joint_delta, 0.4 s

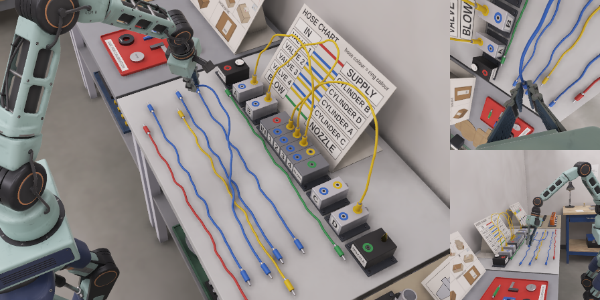R joints -38 33 -18 98 31 36 47, 559 281 122, 23 26 -94, -68 -65 -34, 12. Torso joints 377. Base. Camera 149 -757 1121, 29 58 -76, 90 -44 0

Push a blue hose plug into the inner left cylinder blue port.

R459495457518393423445488 B500500500
